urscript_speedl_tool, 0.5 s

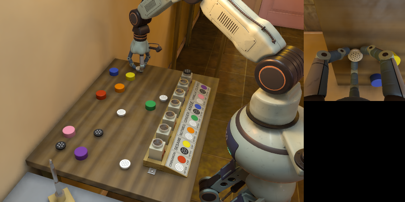R -32 705 1169, 0 100 0, -74 0 -67, 30, tips 0 -20 146, 20 12 146, -22 13 146. Base. Camera 1570, 2 61 79, 100 -4 0

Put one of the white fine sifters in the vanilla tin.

speedl(in_tool([0.022, 0.000, -0.020, 0.00, 0.00, 0.00]), a=5)
rq_move(231)
set_thumb([0.000, 0.017, -0.008])
set_index([-0.018, -0.011, -0.011])
set_middle([0.018, -0.011, -0.012])
set_base([0.000, 0.000, 0.000])
